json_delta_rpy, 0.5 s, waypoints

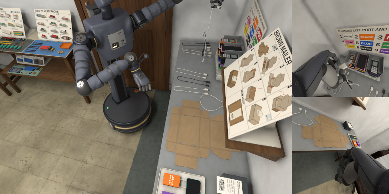R 504 -58 969, 0 0 -100, 100 0 0, 12, tips 17 28 106, 17 66 108, 6 44 74, -10 40 66, -22 39 60. L 450 591 1252, 24 -2 -97, -5 -100 0, 4, tips 20 -33 106, 19 -59 108, 6 -45 62, -10 -43 55, -22 -42 50. Base. Camera 1133 -464 1804, -54 34 -77, 60 80 -6

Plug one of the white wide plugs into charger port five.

{"right": {"position": {"x": 0.0, "y": -0.1, "z": 0.0}, "thumb": {"thumb_x": -0.4, "thumb_y": -0.7, "thumb_z": -0.1}, "index": {"index_x": -0.5, "index_y": 0.1, "index_z": 0.0}, "middle": {"middle_x": -0.3, "middle_y": 0.2, "middle_z": -0.6}, "ring": {"ring_x": -0.1, "ring_y": 0.0, "ring_z": 0.1}, "little": {"little_x": 0.5, "little_y": 0.0, "little_z": -0.8}}, "left": {"position": {"x": 0.1, "y": 0.0, "z": 0.3}, "grip": 0.00, "thumb": {"thumb_x": 0.2, "thumb_y": -9.0, "thumb_z": -4.7}, "index": {"index_x": 1.2, "index_y": 8.7, "index_z": -4.8}, "ring": {"ring_x": -0.4, "ring_y": -0.5, "ring_z": 0.3}, "little": {"little_x": -0.4, "little_y": 0.0, "little_z": -0.2}}, "base": {"forward": -0.1, "left": 0.0, "turn_left": 0.0}}
